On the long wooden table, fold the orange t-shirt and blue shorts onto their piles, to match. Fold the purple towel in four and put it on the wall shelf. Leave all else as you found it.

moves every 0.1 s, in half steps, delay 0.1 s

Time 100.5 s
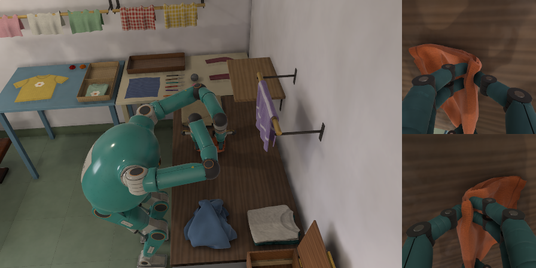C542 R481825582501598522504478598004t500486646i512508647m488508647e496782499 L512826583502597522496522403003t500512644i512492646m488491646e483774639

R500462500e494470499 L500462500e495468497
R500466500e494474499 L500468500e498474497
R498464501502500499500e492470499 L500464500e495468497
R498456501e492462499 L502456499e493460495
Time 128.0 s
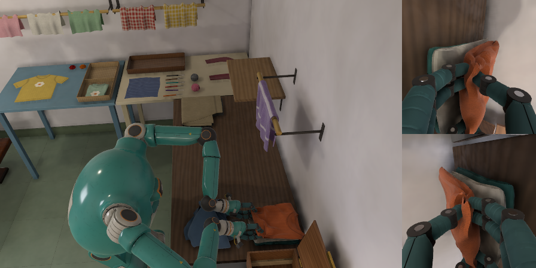C542 R548833446587548513451587498003t500487646i512507647m488507646e481783370 L545834477586549513549413501002t500511644i512493646m488491645e494764530

R494504505 L495504507
R494504505 L495504507
R495504507 L494504505
R495502507 L494504505
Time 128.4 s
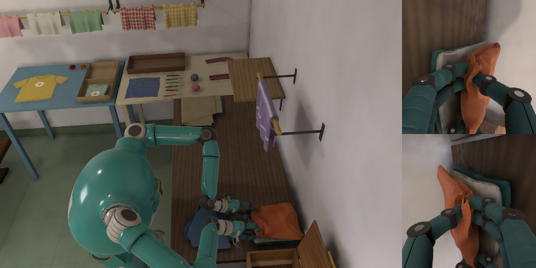C542 R547834447586549513451587498003t500487646i512507647m488507646e482784371 L544835478586549513549413502002t500511644i512493646m488491645e494765531

R494502505 L495502504
R495502504 L497502502
hold
hold
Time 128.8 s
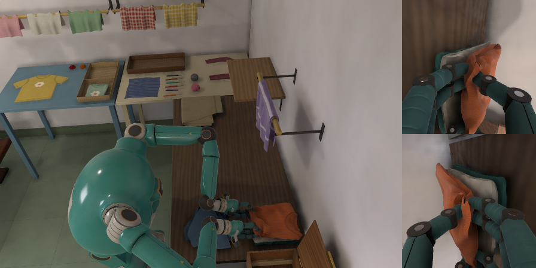C542 R546835448587548513451587498003t500487646i512507647m488507646e482785371 L543835479586549513549413501002t500511644i512493646m488491645e494765532

hold
R500498500t500514493i500491495m500490496 L501496502t500490495i500508496m500507497
R503494500t500504497i500502498m500502499 L501494502t500500499i500497499m500498500
R503492500t500491499i500514500m500514500 L503494500t500511501i500486501m500487501
R503494500t500487500i500518501m500518501 L502494499t500515501i500483501m500484501
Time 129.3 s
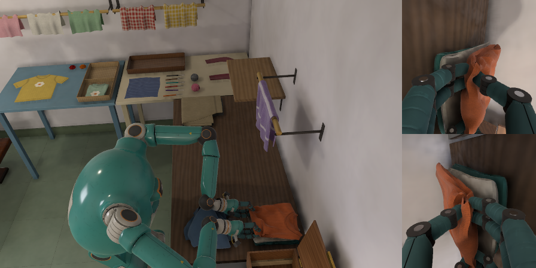C542 R546834448587548513451587498006t500486645i512509646m488509646e482784371 L543835479586549513549413501006t500513644i512490646m488489646e494764532

R502494499t500486500i500517500m500517500 L503494500t500515501i500484500m500485500
R502496499t500493500i500513500m500509500 L501496502t500507501i500491500m500487501
R503498500t500498500i500511500m500506500 L503498500t500502500i500494500m500490501
Ri500508501 L503498500t500499500m500492501
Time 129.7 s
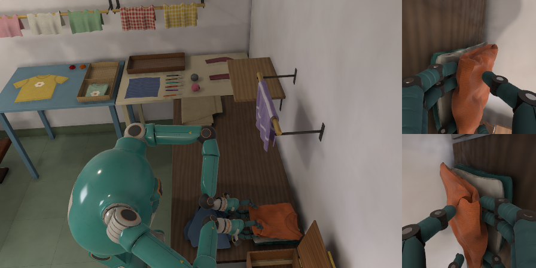C542 R547832448587548513452587498035t500473645i512524645m488525646e482783371 L543833479586548513549413501035t500528646i512475646m488476646e494763532

R502498499i500505501 L503496500m500493501
R502496499t500504499i500499501m500497500 L502496499i500500501m500494501
R503496500t500507498i500495500m500493499 Li500501500
R501496502t500509498i500492499m500492499 L500498500i500502500m500497501
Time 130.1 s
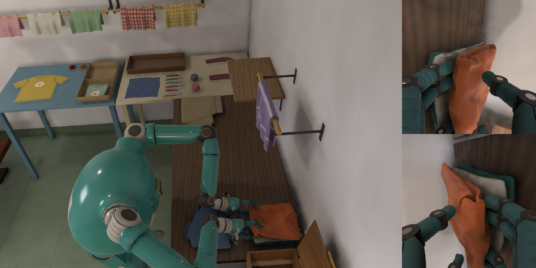C542 R547832448586549513451587498034t500475645i512527646m488526646e482783371 L544832479586549513549413501037t500527646i512473647m488471646e494763532

Rt500506499 Lm500498501
R500498500t500502500 Lm500499501
Ri500498500 L498500501m500500501
Rt500499501i500500501 Lm500501500
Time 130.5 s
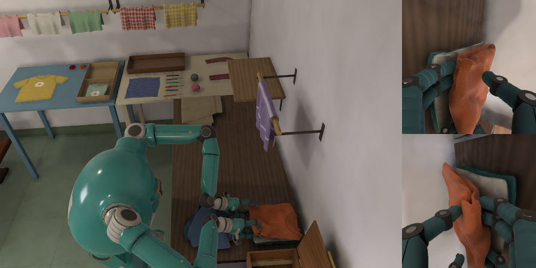C542 R547831448587549513451587498021t500481644i512520645m488520646e482783371 L544832479586549513549413502037t500527646i512474647m488471647e494763533

Rt500498501m500500501 Lm500502500
hold
Lm500503499
hold
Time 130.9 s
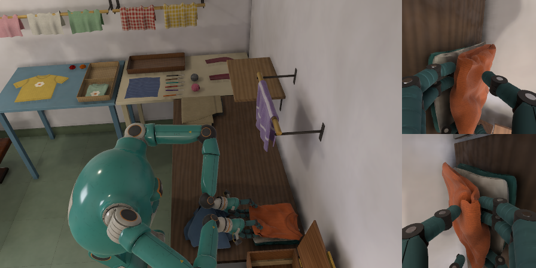C542 R547831448587548513451587498023t500480645i512520646m488520646e482783371 L544832479586549513549413501036t500527646i512474647m488472647e494763533

R497500500 L499500498
Rt500499501 L496500498
R494500499 L494500499
R489500499 L489500499
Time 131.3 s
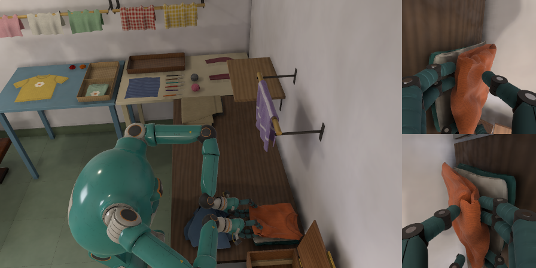C542 R547831448587548513451587498024t500479645i512520646m488520646e482783371 L543832479586549513549413501035t500527646i512474647m488474646e494763533

R482500499 L484500500
R479500499 L479500499
R476500498 L477500500e501496494
R476498498 L476500498e499494493
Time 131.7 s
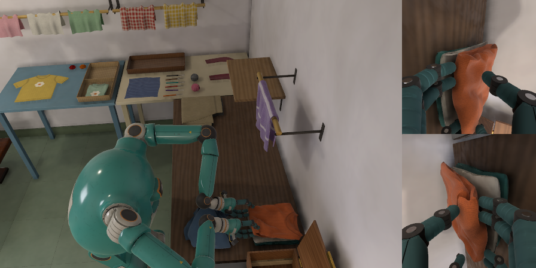C542 R543831448587548513451587498024t500478646i512520646m488520646e481783370 L539832479586549513549413502035t500527646i512474647m488474646e494763532

R476498498t500497500i500503500m500504500 L476496498
R476492498t500495500i500505500m500506500 L476494498
R476492498m500505500 L474494500
R479486499 L477486500
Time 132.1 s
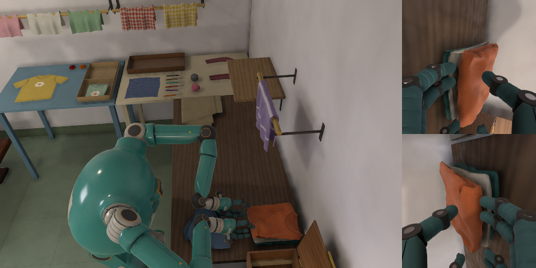C542 R537830447587548513451587497033t500474646i512524646m488524647e480783369 L533831478586549513549413501035t500527646i512474647m488474646e494762531

R482486499 L482484499
R482484499 L482484499e499482493
R483482498 L482484499e499474488
R484480500 L484482500e497472490
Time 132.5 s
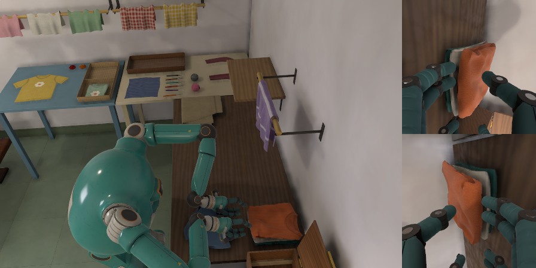C542 R533826447586549513451587497035t500474646i512525646m488525647e480782368 L529827478586549513549413502035t500527646i512474647m488474646e493758530

R486480498 L486480498e497472490
R486480498 L487478500e497476492
R487480500 L487478500
R490476500 L490478500
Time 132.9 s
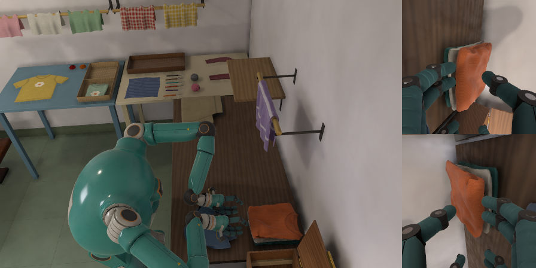C542 R530822447587548513452587498035t500474646i512525646m488525647e480780367 L526823478586548513549413502035t500527646i512474647m488474646e493753529

R493482501 L492484499
R497488500 L494486499
R497492500 L497492500
L500498500
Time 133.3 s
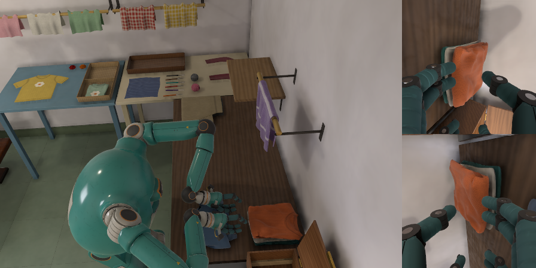C542 R528819447587549513451587498035t500474646i512525646m488525647e480778367 L525820478586549513549413502035t500527646i512474647m488474646e492751529

hold
hold
R500500500501500502500t500497500i500503500m500503500 L498498501501502502500t500503500i500498500m500498500
R500498500500498503500 L500496503501502504500
R499494498495498507500t500498500m500502500 L498494504503504508500t500502500i500498500
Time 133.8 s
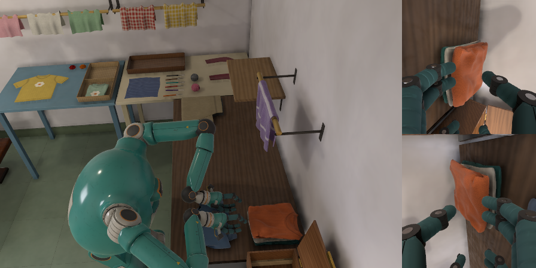C542 R528819447586549513451587498037t500472646i512527646m488527647e480777366 L525819478586549513550413501037t500528646i512474647m488473646e492750530

R497492500493496511500 L496492508505508509500
R496488501490494513500 L496490511505510513500
R494486502488494517500 L494486512508512519500
R496484501486494518500 L495484514508514524500
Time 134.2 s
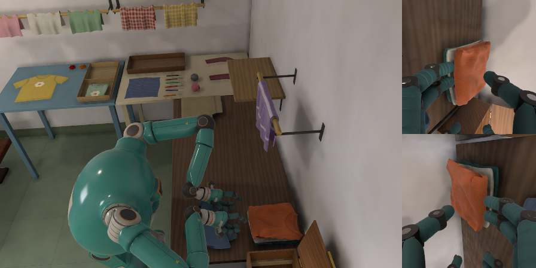C542 R527817447581557513444582491040t500471646i512528646m488528647e481772367 L524818480582556510557418495040t500529646i512472647m488472646e492746536

R496484501486492521500 L494484515508516524500e488464543
R496484501484492522500 L494486515510516525500e485460540
R496486501484492522500 L493486513510516525500e485466540
R496488501483492524500 L493486513510518525500
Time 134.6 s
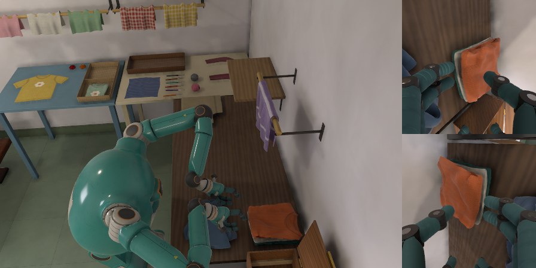C542 R526813447571570510433571479040t500471646i512528646m488528647e482763368 L522815483571570505570431482040t500529646i512472647m488472646e489738545

R494490502483492524500 L493490513510518525500
R494490502484492522500 L495490514510516525500
R494492502484490522500 L494492512510516525500
R496496501486490521500 L493494511508518524500
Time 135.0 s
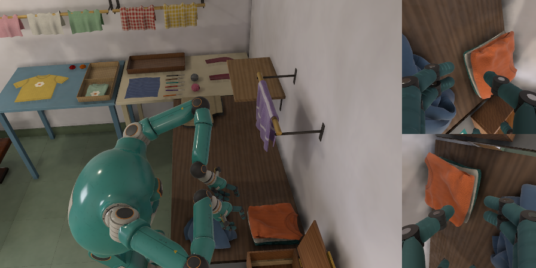C542 R525812448559581506424557469040t500471646i512528646m488528647e484759371 L520813485559581503577444470040t500529646i512472647m488472646e487735551

R497496502489488521500 L493496511507520522500
R497498502490486520500 L493500511507522522500
R494500502493484521500 L492500509506524521500
R494500502495484519500 L492500509505524519500
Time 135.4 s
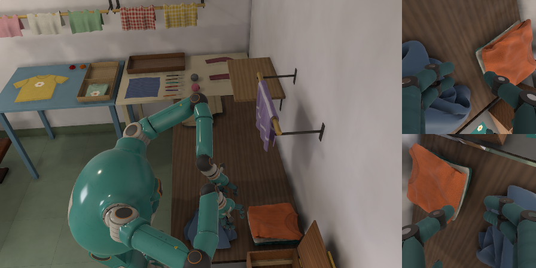C542 R523811448543590503420540456040t500471646i512528646m488528647e485756374 L518812488543590500580462453040t500529646i512472647m488472646e484734557

R496500501495484519500 L492500509505524519500
R497502502495484519500 L493500511508524519500e493498513
R497502502495484519500e506492511 L492500509508526519500e496498508
R494502502495484519500 L492500509506524521500
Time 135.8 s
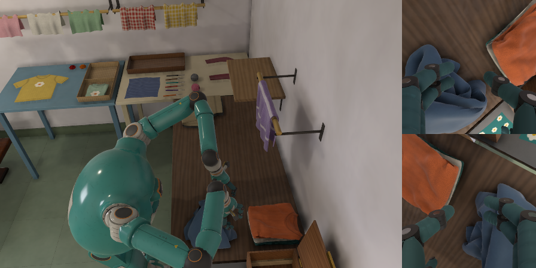C542 R521812449528596504421526445040t500471646i512528646m488528647e486755375 L516813490529596497574476437040t500529646i512472647m488472646e484734560

R495500504494484518500 L492498509505524519500
R495506504493484521500 L491504507505524519500
R497504502495484519500 L492502506505524519500
R497504502495486516500 L494504505506522518500
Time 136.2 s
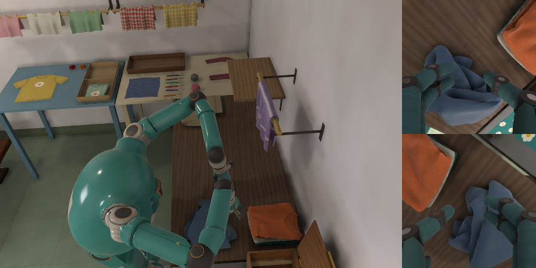C542 R520812449513599503426512434040t500471646i512528646m488528647e488755378 L514813491514599497564488424040t500529646i512472647m488472646e484736561

R497506502494488515500 L492504503505520516500
R497506502497490512500 L494502502503516513500
R497506502497492510500 L497502502503512510500
R498504501498494507500 L497502502502508506500
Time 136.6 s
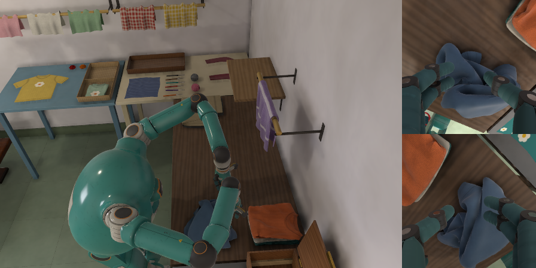C542 R519813450503600501430503428040t500471646i512528646m488528647e490756381 L512813492503600499555497416040t500529646i512472647m488472646e485738560

R500502500498496504500 L498502501502504503500
R500500500 L498500501501502502500
hold
hold
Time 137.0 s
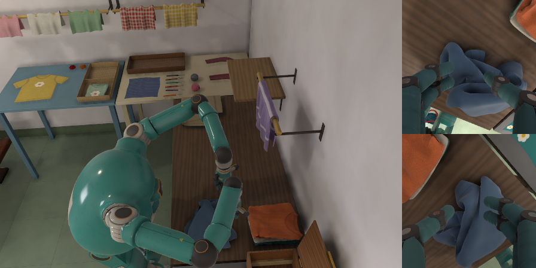C542 R519814450500600500433500426040t500471646i512528646m488528647e490756382 L512814492500600500551500414040t500529646i512472647m488472646e486739560

hold
R501506502500504500500t500501500m500499500 L502508499t500498500i500501500m500501500
R502514503500508500500t500506498i500497499m500496499 L503516498t500493498i500505499m500505499
R504526505500512500500t500504500i500497500m500497500 L506528495t500498500i500501500m500501500
R505532506500516500500t500503500m500497500 L508536494t500493498i500505499m500505499
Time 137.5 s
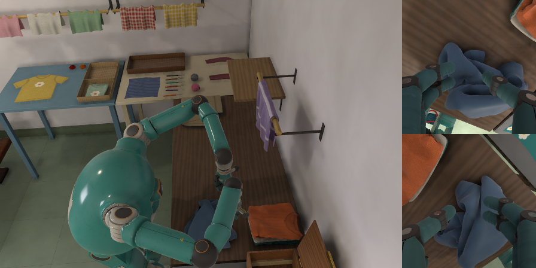C542 R519816451500600500429500430034t500475645i512526646m488525646e491758383 L512817492500600500551500414033t500525645i512475646m488475646e486741559

R505536509500518500500t500508498i500494499m500494499 L509542493500502500500t500500501i500501501m500501501
R505536509500520500500t500501500i500499500m500499500 L509540493t500497500i500503500m500503500
R506536508500520500500t500498501i500500501 L509540493t500502501i500500501m500500501e507514487
R506536508502520499500i500501501 L509540493e507516487
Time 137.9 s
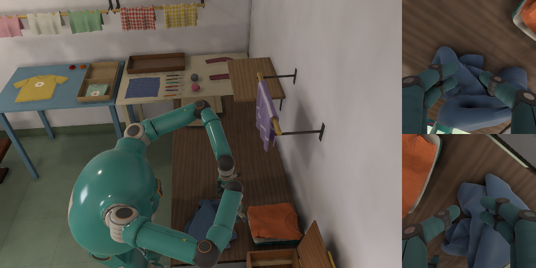C542 R520824453499600500419499441029t500477645i512524646m488523646e492762385 L514826490500600500550500414029t500523645i512477647m488477646e489745556

R505536506502518499500 L508540494i500499500m500499500
R503534508500518500500 L508540494500502500500
R503526508500514500500 L506528495t500501500
R502516503500510500500 L503520498
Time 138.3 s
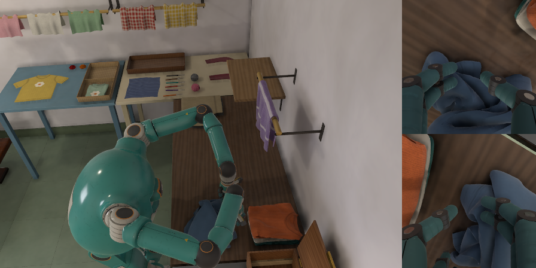C542 R521831454500600500413500451031t500475646i512524647m488523646e493765386 L516833489500600500550500413031t500524645i512476647m488476647e490749554

R501508502 L503510498
hold
hold
hold
R500502500t500501500i500499500m500499500 L500502500500502500500t500498500i500502500m500501500
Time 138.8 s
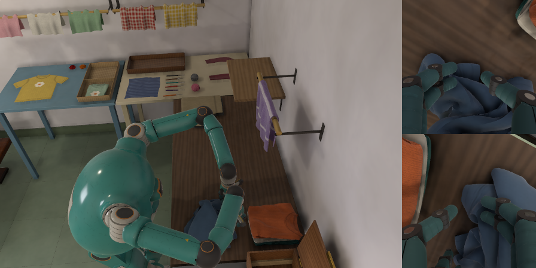C542 R522832454500600500411500453031t500475646i512524647m488524646e493766387 L516835489500600500550500413032t500525645i512476647m488476647e490751553

R500506500500502500500 L503506500500504500500t500494499i500505499m500504499
R500512500498504501500 L504514499501508502500t500498500i500502500m500502500
R500518500498504504500 L505518496501512502500t500495499i500505499m500505499
R500520497498504504500 L505520496503514500500t500502500i500499500m500500501
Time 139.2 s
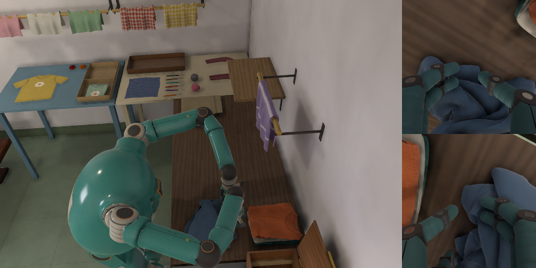C542 R522835454498600499411498455030t500476646i512523647m488523646e493767388 L517837488499600501544501410025t500521645i512479646m488479646e491753552

R500520497498506504500 L505520496503514500500
R502520499498506504500m500500501e502504506 L502520496501516502500
R500522500498506504500 L502520499501516502500m500499500
R500520500 L500520500503512500500
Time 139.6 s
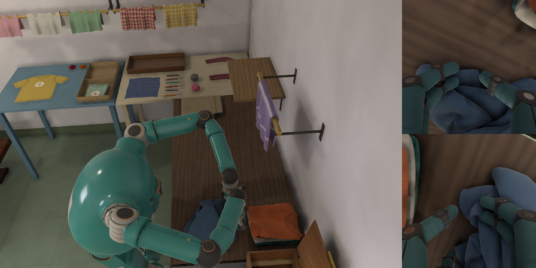C542 R522839454495600498409495459030t500476646i512523647m488523647e494769389 L518842488499600503534503406028t500523645i512478646m488478647e492756550

R499522498500504500500 L499520498502508499500
R498520497 L496516498500506500500
R498518497500502500500 L493510501500504500500
R496514498 L488504497
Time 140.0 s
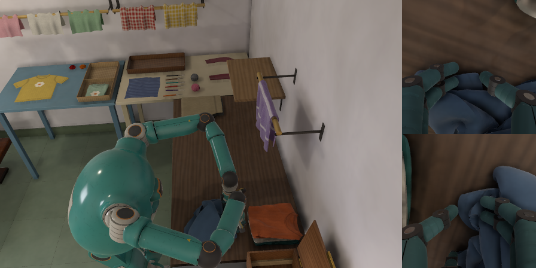C542 R521843453495600498408495461030t500476646i512523647m488523647e493771389 L517845488499600504529504404028t500523645i512478646m488478647e492758549

R496512498m500499499 L484502495
R496508498 L486500495
R496506498 L490500497
hold
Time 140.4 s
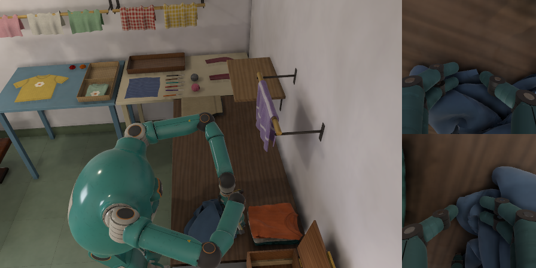C542 R521844453495600498408494461029t500476646i512522646m488522646e493772388 L514845487499600504529504404028t500523645i512478646m488478647e492757549

R498504501m500501501
L500500500
Rm500502502
hold
Rm500502501 L500502500
Ri500502501 L500506500
L500506500
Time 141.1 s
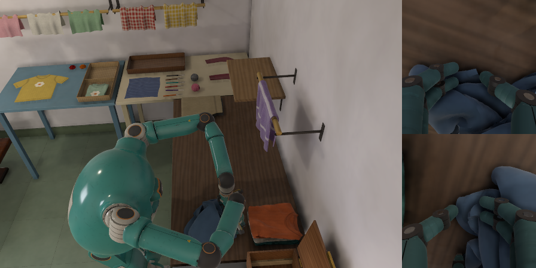C542 R520845453495600498408494461029t500476646i512522646m488523647e493772389 L514846487499600504529504404028t500523645i512478646m488478647e492758549

L500506500
Rm500502501 L500506500
L500506500
R498506501
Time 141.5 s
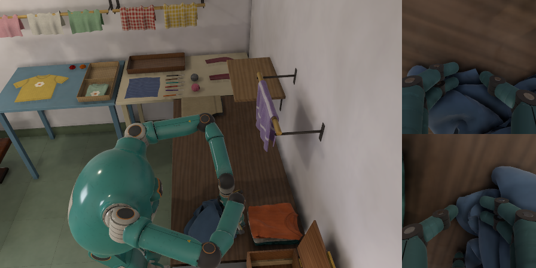C542 R520845453495600498408494461029t500476646i512523647m488523647e493772389 L514847487499600504529504404028t500523645i512478646m488478646e492758548

hold
R500504500 L500504500
Ri500502500
L500504500
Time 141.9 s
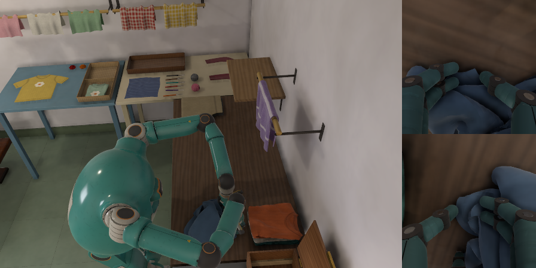C542 R521845453495600498408494461029t500476646i512523647m488523647e493772389 L514847487499600504529504404028t500523645i512478646m488479646e492758548

L500504500
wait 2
Lt500497500i500502500m500502500
R498502501t500501500i500501500m500499500 Lt500495499i500504499m500504499
R498498501t500507498i500496499m500495499
R500488500t500512496i500491498m500491498 Li500502500
R500478500t500515495i500489497m500488497 Lt500500501m500501500
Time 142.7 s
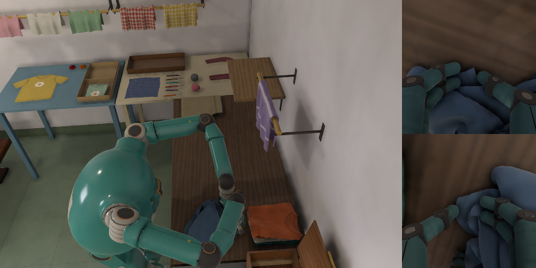C542 R520844453495600498408494461027t500478645i512522646m488522646e493772389 L514847487499600504529504404022t500520644i512481646m488481646e492759548

R500476500i500490497m500490497 Lt500501501i500499501m500501501
R503478500t500492503i500503502m500504502
R506484501
R506494501
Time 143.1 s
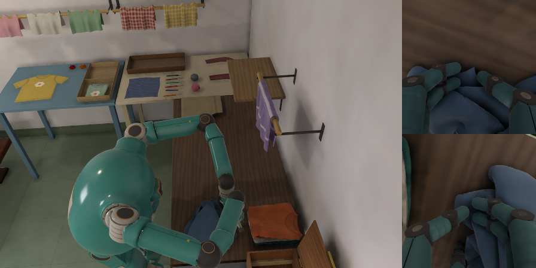C542 R520840453495600498408495461006t500490642i512513644m488513644e493770388 L514847487499600504529504404022t500520645i512481646m488481646e492759548

Rm500502501
hold
R500500500 L500500500
hold
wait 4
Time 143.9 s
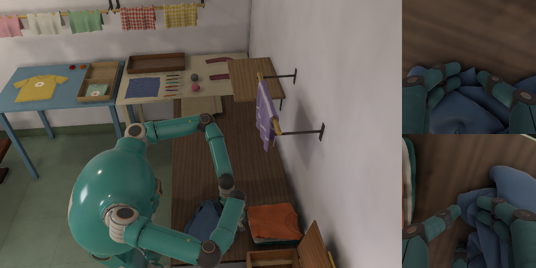C542 R521839453495600498408495461022t500480645i512518646m488519647e493769388 L514847487499600504529504404022t500520645i512481646m488481646e492758548

R500504500 Lt500501500
R500506500
R500508500
R500506500
R499506498
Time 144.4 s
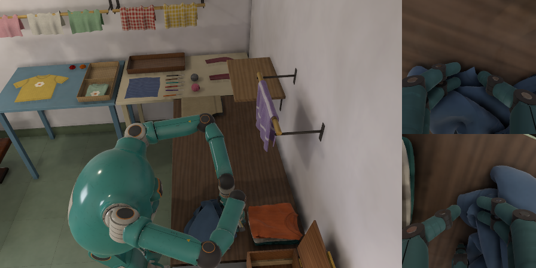C542 R521840453495600498408495461022t500480645i512518646m488519647e493770388 L514847487499600504529504404023t500521645i512481646m488481646e492758548

R499508498
R500508500
R500506500
R500506500
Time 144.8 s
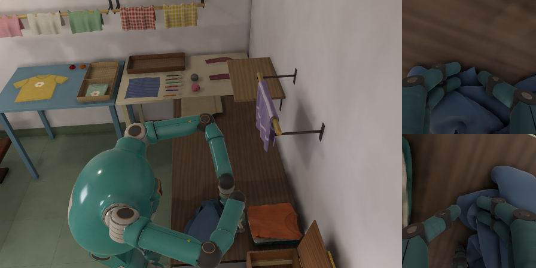C542 R521841453495600498408495461022t500480645i512518646m488519647e493771388 L514847487499600504529504404023t500521645i512481646m488481646e492758548

R500506500
hold
Rm500500499
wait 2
R503496500
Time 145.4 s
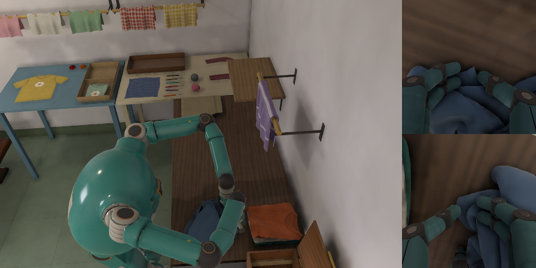C542 R521842453495600498408495461022t500480645i512518646m488519646e493771388 L514847487499600504529504404023t500521645i512481646m488481646e492758548

R504494502
R510492503498498501500
R514492505500496503500
R519496505500498503500
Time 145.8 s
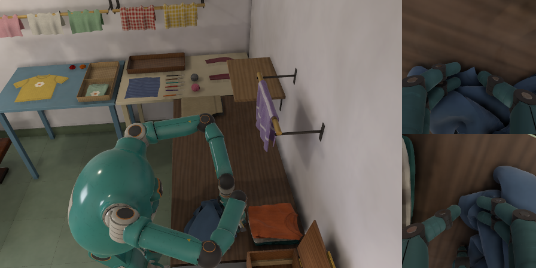C542 R523840454494600498409493460022t500480645i512518646m488519646e494771390 L514847487499600504529504404023t500521645i512481646m488481646e492758548

R522504506
R516510505
R508514501m500500501
R503518500
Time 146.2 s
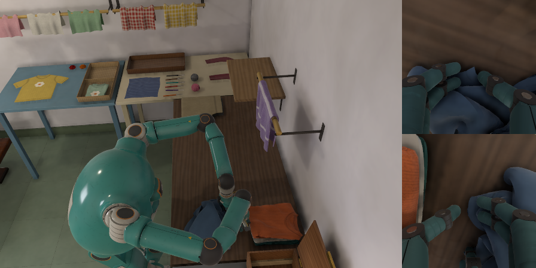C542 R526842454493600497409493460022t500480645i512518646m488519646e495771392 L514847487499600504529504404023t500521645i512481646m488481646e492758548

R499520498
R495516497m500499500
R489510493
R487504493
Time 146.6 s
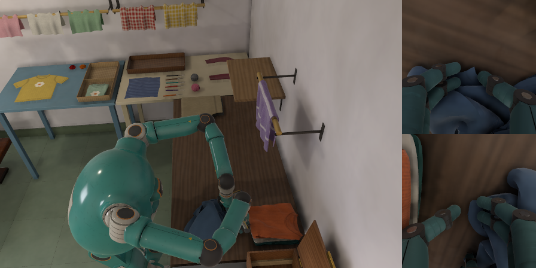C542 R525845454493600498409493460021t500480645i512518646m488518646e494773392 L514847487499600504529504404023t500521645i512481646m488481646e492758548

R488504494
Ri500501500m500502501
Rm500503501
Rm500504501
hold
Rm500505501
hold
Ri500501501m500505502
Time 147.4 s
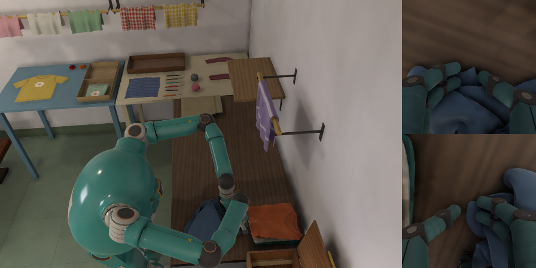C542 R524845453493600498409493460021t500480645i512519646m488518646e494773391 L514847487499600504529504404023t500521645i512481646m488481646e492758548

R499504498
R499506498
hold
hold
R497506500
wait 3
Ri500500499
hold
hold
R499502498i500501500
R498498497m500504501
R496494498
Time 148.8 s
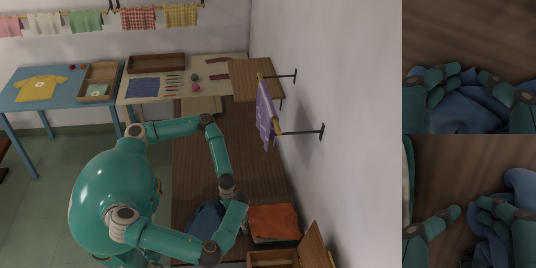C542 R524845453493600498409493460022t500480645i512519646m488519647e494773390 L514847487499600504529504404023t500521645i512481646m488481646e492758548

R496494498497500502500
R493496498495500507500
R488500497495498509500i500500501
R488502497496498508500
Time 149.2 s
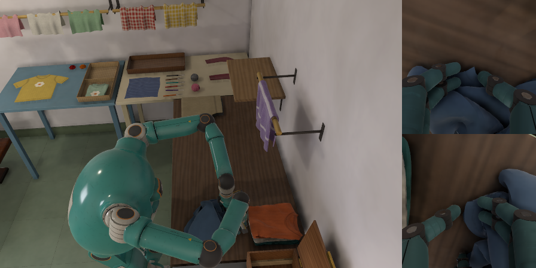C542 R522844453489599495409488460023t500480645i512520646m488521647e494773392 L514847487499600504529504404023t500521645i512481646m488481646e492758548

R492506499497500505500
R496508498m500501501
R497510500
R500508500m500500501
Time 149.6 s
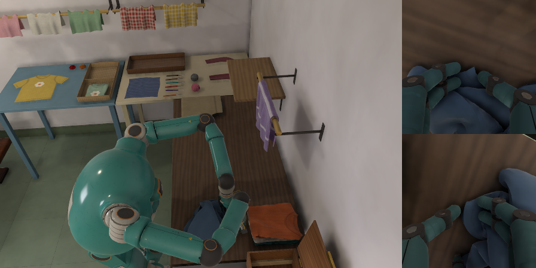C542 R521845452487599493410485460023t500480645i512519647m488520647e494774392 L514847487499600504529504404023t500521645i512481646m488481646e492758548

Rm500501500
Rm500501500
hold
Rm500501500
Rm500501500
R500504500m500500501 L500504500
R497506500i500500499m500500501
L500506500
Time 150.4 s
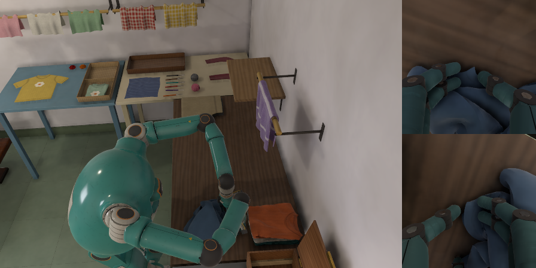C542 R521846452486599493410485460022t500480645i512519647m488519647e494774393 L514847487499600504529504404023t500521645i512481646m488481646e492758548

Rm500501500
R500506500m500501500
hold
R500506500i500500501 L500506500
